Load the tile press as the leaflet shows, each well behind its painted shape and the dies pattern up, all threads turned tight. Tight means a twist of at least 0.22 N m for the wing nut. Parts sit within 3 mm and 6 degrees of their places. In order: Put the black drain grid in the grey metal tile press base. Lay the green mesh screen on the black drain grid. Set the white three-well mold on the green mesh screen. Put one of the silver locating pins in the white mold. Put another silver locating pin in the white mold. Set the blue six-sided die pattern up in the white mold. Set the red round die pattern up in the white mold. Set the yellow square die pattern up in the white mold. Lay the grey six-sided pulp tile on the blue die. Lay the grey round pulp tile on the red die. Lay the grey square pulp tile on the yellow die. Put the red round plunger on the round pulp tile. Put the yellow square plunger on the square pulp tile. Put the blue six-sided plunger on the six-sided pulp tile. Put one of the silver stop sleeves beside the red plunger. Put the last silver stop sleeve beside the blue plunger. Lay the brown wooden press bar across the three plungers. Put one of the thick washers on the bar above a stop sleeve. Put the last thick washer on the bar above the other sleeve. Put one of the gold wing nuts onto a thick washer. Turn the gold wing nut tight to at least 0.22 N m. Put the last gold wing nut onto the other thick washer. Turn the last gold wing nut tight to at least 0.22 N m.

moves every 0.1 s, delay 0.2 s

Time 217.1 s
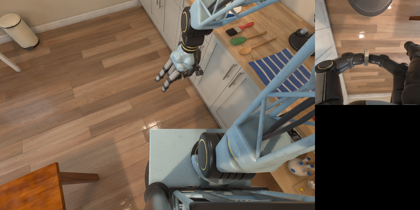C564 R524644355495600497408494461004t500482657i530595676m500509659r470602674e548494277 E500565

B500501491
B500501486
B500501480
B500501475
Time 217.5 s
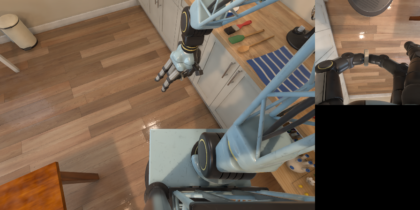C564 R524644355495600497408494461004t500482657i530595676m500509659r470602674e548494277 E500565

B501501469
B501501464
B500501459
B500501454
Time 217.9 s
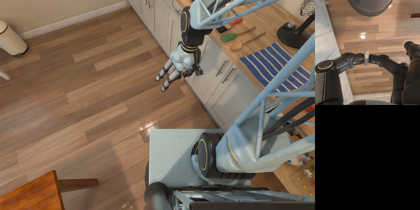C564 R524644355495600497408494461004t500482657i530595676m500509659r470602674e548494277 E500565

B500501450
B501501445
R501500500 B500501440
B500501436
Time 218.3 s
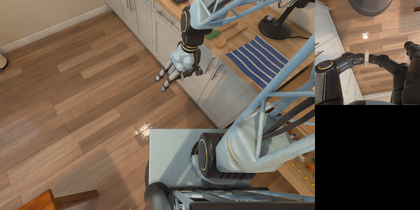C564 R524644355495600497408494461004t500482657i530595676m500509659r470602674e548494277 E500565

B500501432
B501501429
B501501425
B501501422
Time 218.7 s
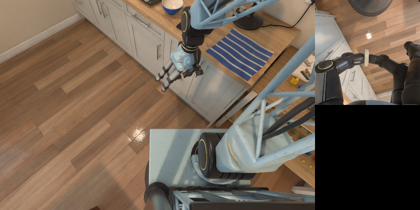C564 R524644355495600497408494461004t500482657i530595676m500509659r470602674e548494277 E500565

B501501419
B501501417
B501501416
B501501414
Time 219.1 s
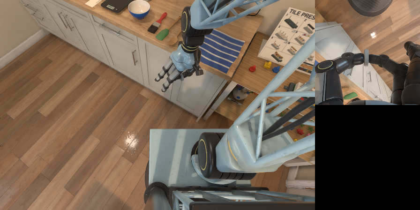C564 R524644355495600497408494461004t500482657i530595676m500509659r470602674e549494277 E500565

B501501413
B501501412
B501501413
B501501413
